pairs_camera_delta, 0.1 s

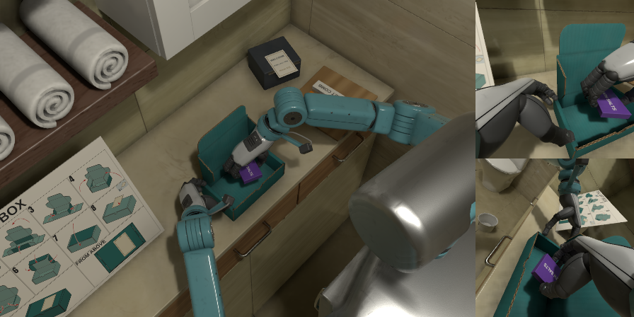R 24 24 1245, -1 42 91, -90 39 -19, 45, tips 15 15 125, 21 76 125, 4 75 126. L -61 91 1225, 47 3 88, 73 54 -42, 70, tips 17 -4 124, 23 -88 125, 4 -90 125. Base. Camera 2010, -4 -53 -84

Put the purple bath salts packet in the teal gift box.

R: position x=-10 y=+19 z=+33 rotation rx=+0.0 ry=-0.2 rz=+0.0 grip=-14 thumb thumb_x=+0 thumb_y=+11 thumb_z=-1 index index_x=+0 index_y=-4 index_z=-1 middle middle_x=+0 middle_y=-6 middle_z=-1 | L: position x=+5 y=+8 z=+12 rotation rx=-1.4 ry=+0.0 rz=-0.2 grip=-1 thumb thumb_x=-2 thumb_y=-2 thumb_z=+0 index index_x=-3 index_y=-2 index_z=+0 middle middle_x=+0 middle_y=+0 middle_z=+0
